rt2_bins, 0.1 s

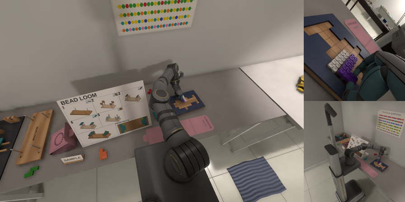R 473 -170 24, 0 -2 -100, -99 -11 0, 8, tips 15 25 90, 15 52 92, 5 37 53. Base. Camera 11 141 724, 56 -14 -82, -25 -97 0

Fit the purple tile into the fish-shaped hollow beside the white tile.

0 128 128 127 128 128 128 255 128 128 128 128 128 128 128 128 128 128 128 128
